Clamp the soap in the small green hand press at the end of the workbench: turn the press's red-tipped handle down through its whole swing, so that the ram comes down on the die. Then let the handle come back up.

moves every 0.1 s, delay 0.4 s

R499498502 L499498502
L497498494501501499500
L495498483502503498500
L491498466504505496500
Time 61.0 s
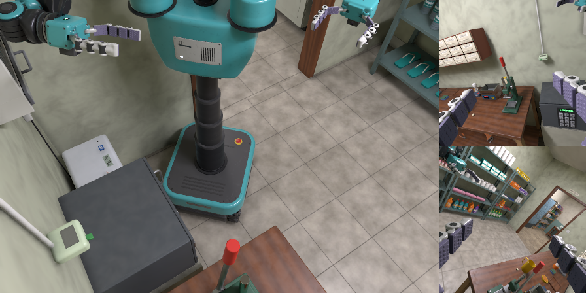C555 R455621395598507482487458410116e426561486 L576645433439507421421504561116e570561495

L487498451505507494500
L484498441506508492500
L482497436507509491500
R499499502 L481498434507509491500
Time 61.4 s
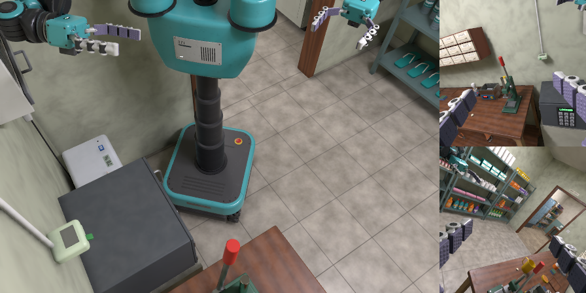C555 R455620395598507482487458410116e426561487 L576645429438509422422504562116e569561494

L480498434507509491500
L479499434507509491500
L479500434507509491500
L478501435507509491500
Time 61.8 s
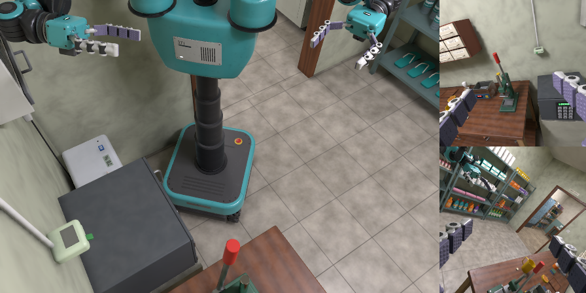C555 R455621395598507482487458410116e426561487 L571645411432519429429505570116e562559488

L477502435507508491500
L476503435507508492500
L475503435506508492500
L475504436506508492500
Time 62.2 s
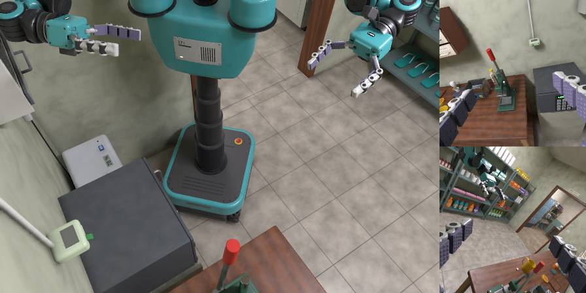C555 R455621395598507482487458410116e426561487 L565645389427532439438506578116e558559480

L474506436505507492500
L472507437505506493500
L471508437505506494500
L469509438504505495500
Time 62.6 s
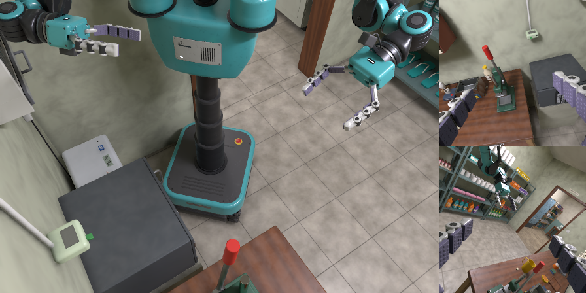C555 R455621395598507482487458410116e426561487 L557647368425543450446504584116e556562471

L468511439503505495500
L466513441502503496500
L464514442502502497500
L463516443501501498500
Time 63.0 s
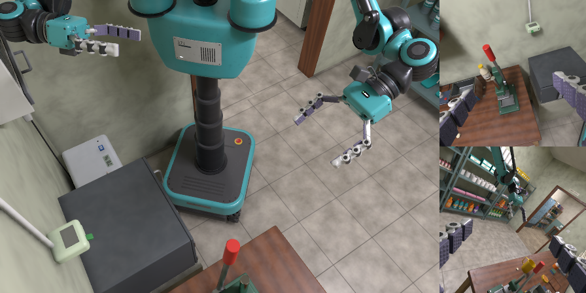C555 R455621395598507482487458410116e426561487 L549649348424551459454503589116e555569458

L461518445
L464517452
L469516462
L478511475
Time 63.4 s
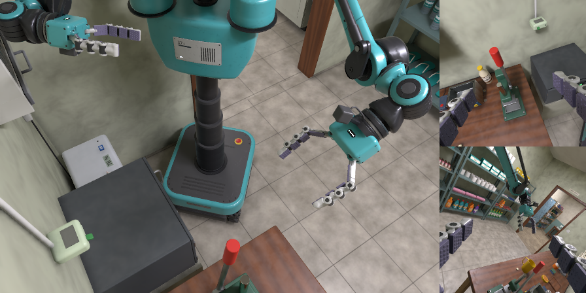C555 R455621395598507482487458410116e426561487 L539654328425556464458501591116e553579445

L487505487
hold
hold
hold
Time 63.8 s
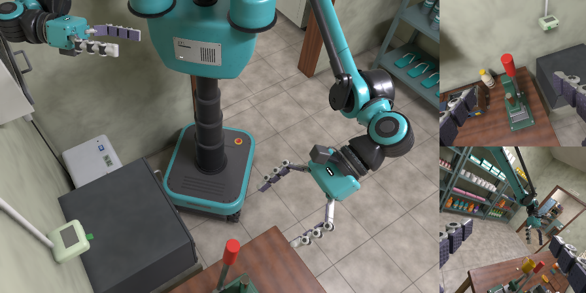C555 R455621395598507482487458410116e426561487 L528660313425556465459501591116e549591434

hold
hold
hold
L499497502
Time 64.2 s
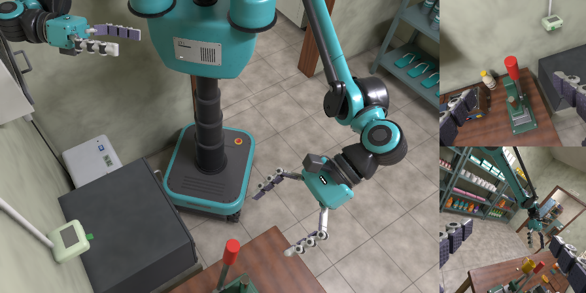C555 R455621395598507482487458410116e426561487 L526661311425556464458502591116e548594432

L499496503
hold
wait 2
L491504498500500500483
L483511494500500500466
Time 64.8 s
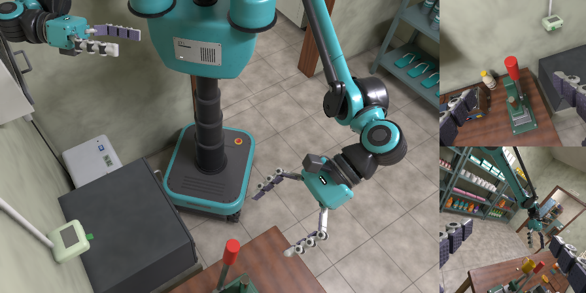C555 R455621395598507482487458410116e426561487 L525661311425556464458502591116e548594432

L474518489
L469522486500500500460
L469522486500500500479
L471520489500500500480
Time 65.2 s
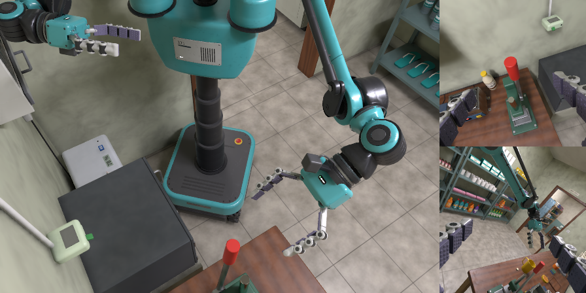C555 R455621395598507482487458410116e426561487 L524661310425556464458502591114e548594432

L477516492
L483511494
L489506497
hold
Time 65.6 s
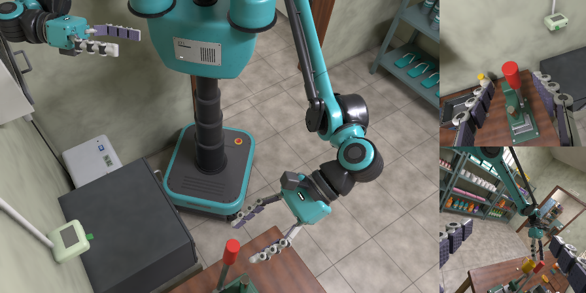C555 R455621395598507482487458410116e426561487 L515669306425556465458501591062e544599428

hold
L499499501500500500460
L500498502500500500460
L500498502500500500460
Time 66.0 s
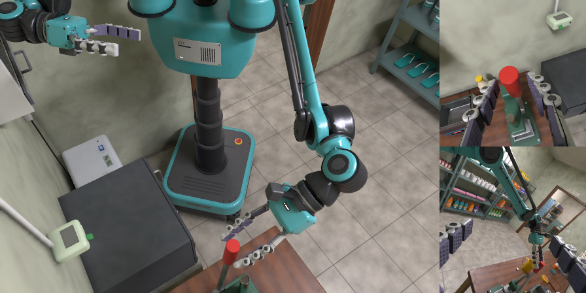C555 R455621395598507482487458410116e426561487 L510673303425556465458501591048e542603426

L500498502500500500461
hold
hold
hold
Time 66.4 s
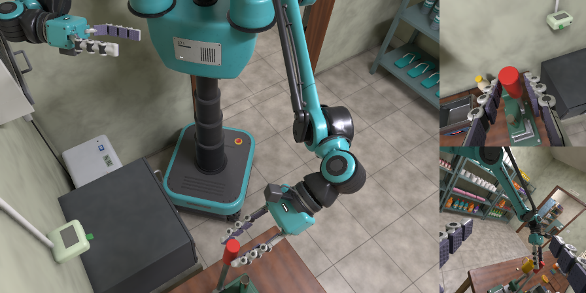C555 R455621395598507482487458410116e426561487 L510673303425556464458501591028e542604426

hold
L509500509499500499500
L521503516499500498500
L537509526499499496500
L548516533499498495500
L554524537499498494500
L555531538499497494500
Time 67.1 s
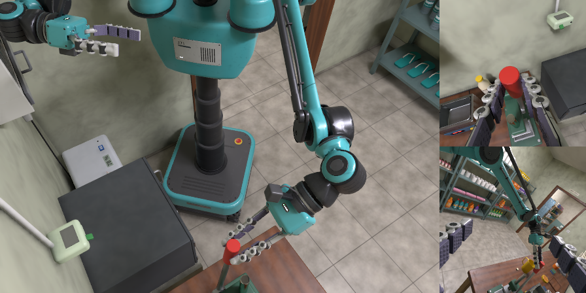C555 R455621395598507482487458410116e426561487 L510673303425556464458502591027e542603426

L552537536499497494500
L549543534499496494500
L545548532500496495500
L541553529500496495500
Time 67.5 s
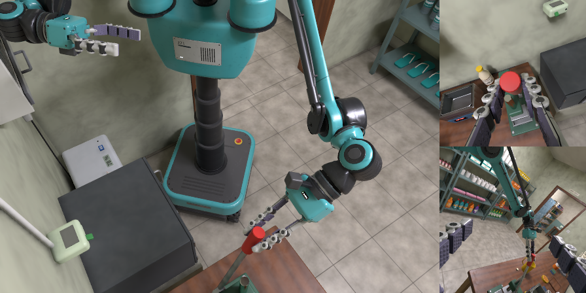C555 R455621395598507482487458410116e426561487 L523677312427558463457505590027e547598429

L536557526500496495500
L531561523501496495500
L526562520501495495500
L520560516501495495500
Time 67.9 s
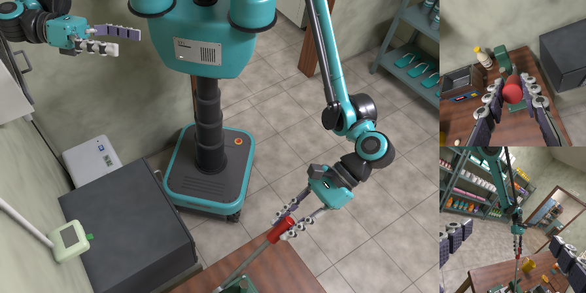C555 R455621395598507482487458410116e426561487 L540691322432560459455509589027e555598431

L514554512501496496500
L510546510502496496500
L507536507
R499498502 L504528506502497497500
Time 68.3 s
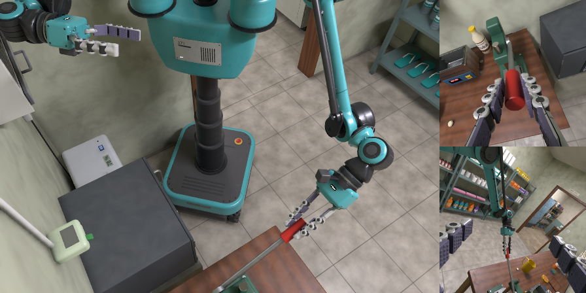C555 R455621395598507482487458410116e426561487 L550710329436563456452511587027e561607430

L503521505
L503516505
hold
L502508504
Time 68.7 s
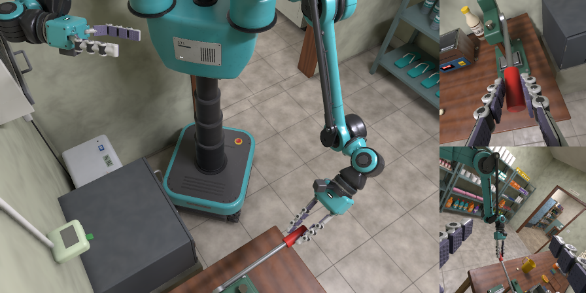C555 R455621395598507482487458410116e426561487 L554726331439565454449512585027e564617427

hold
hold
hold
L502494504503500498500
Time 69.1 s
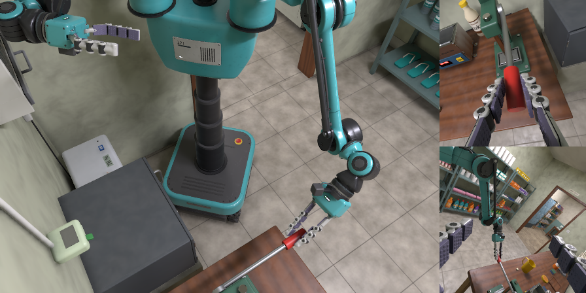C555 R454620395598507482487458410116e426561487 L554730331440564453448513585027e564621427

L500478503503501499500
L497457500502502500500
L492438497501504502500
L486430493501504504500
L480429489501504504500
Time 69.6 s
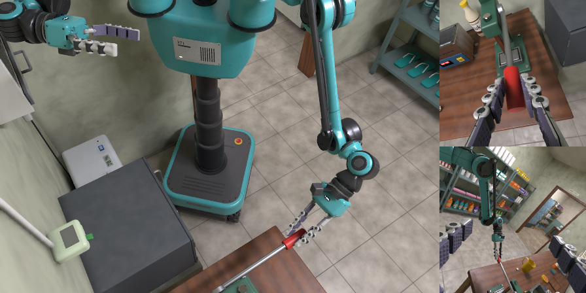C555 R454621395598507482487458410116e426561487 L554730331440565453448514584027e564621427

L474431485501504505500
L468434482501504505500
L462438478501504506500
L457442475501504506500
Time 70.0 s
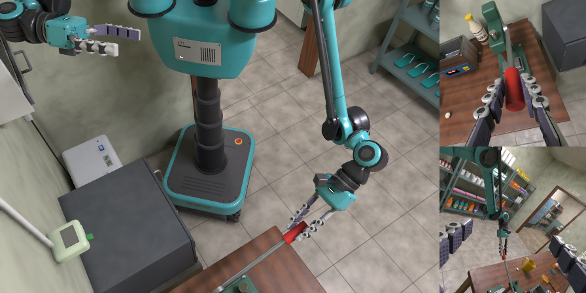C555 R455620395598507482487458410116e426561487 L551713330438565455451513586027e562609429

L452448472501504506500
L448453469502503506500
L445460467502503506500
R499499501 L444467467502502506500
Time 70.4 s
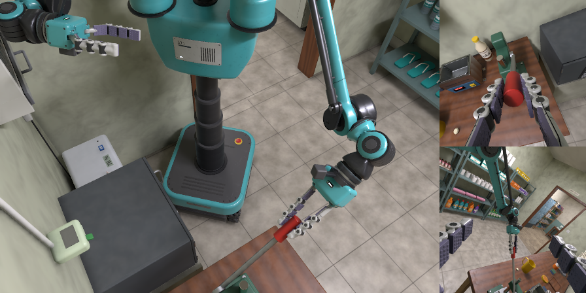C555 R455620395598507482487458410116e426561487 L542694324434563459454510588027e556599432

L448475469502502505500
L454482473502501505500
L463489479
L472493484501501503500
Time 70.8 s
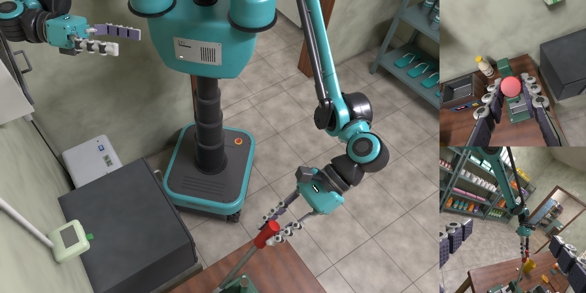C555 R455620395598507482487458410116e426561487 L527679314429559462457506590027e549597431

L481496491
hold
hold
hold
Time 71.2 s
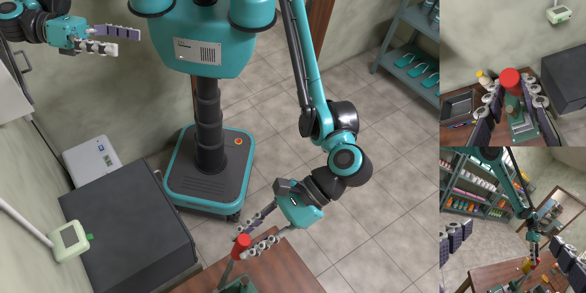C555 R455621395598507482487458410116e426561487 L514674306426557463457503590027e544601427

hold
L499498501500500500500
hold
hold
hold
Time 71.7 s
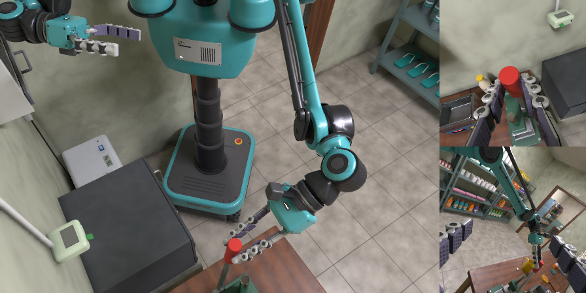C555 R455621395598507482487458410116e426561487 L511673304426556464457502590027e542603426

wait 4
L499498501500500500521
hold
hold
hold
L500496503500500500540
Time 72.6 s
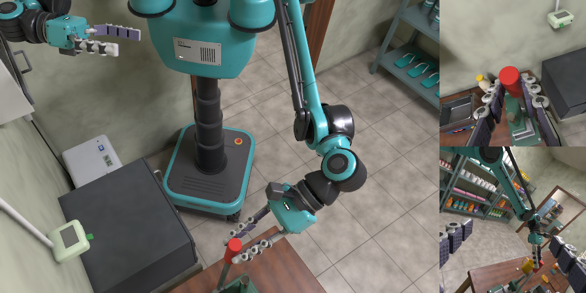C555 R455621395598507482487458410116e426561487 L511673304426556464458502590027e542603426

L505492505500500500540
L513486509501500500540
L526478514500500500533
L536470519
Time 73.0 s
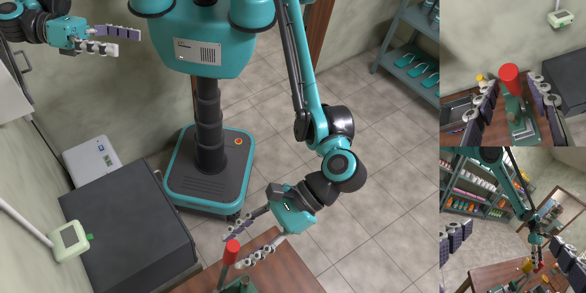C555 R455621395598507482487458410116e426561487 L511673304426556464457502590051e542603426

L542466522
L543465523
L537469521
L530475516
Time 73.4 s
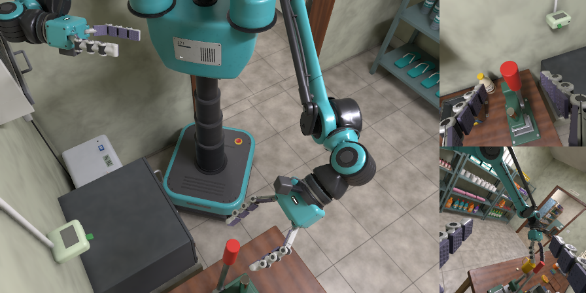C555 R455621395598507482487458410116e426561487 L516669306426556464457502590092e544600428

L518483510
hold
hold
hold
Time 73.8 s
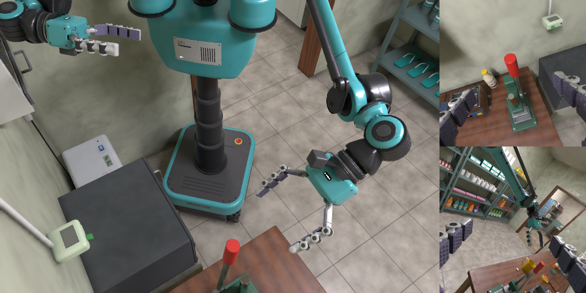C555 R455620395598507482487458410116e426561487 L529659313426556464457502590116e549592433

hold
hold
hold
hold
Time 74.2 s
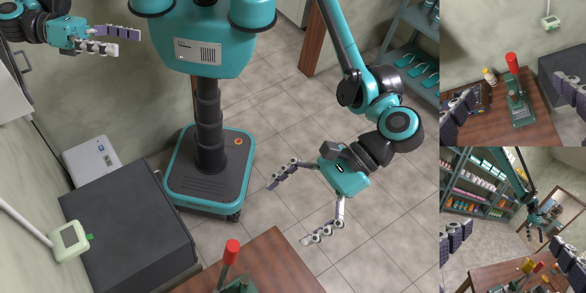C555 R455621395598507482487458410116e426561487 L532657314426556464458502591116e550590435

L499498502
hold
hold
hold
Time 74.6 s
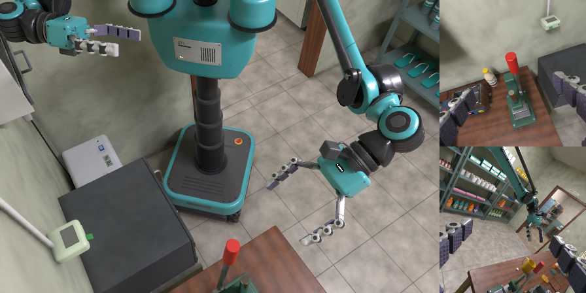C555 R455621395598507482487458410116e426561487 L533657314426556464458502591116e550590435

hold
hold
hold
hold
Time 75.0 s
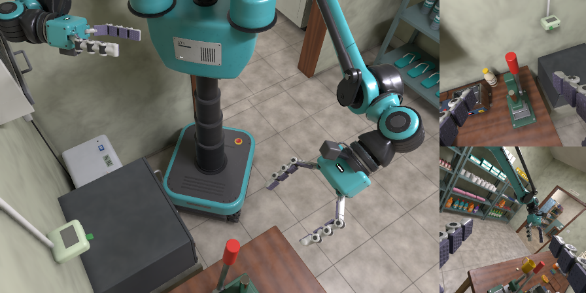C555 R455621395598507482487458410116e426561487 L533657314426556464458502591116e550590435

done
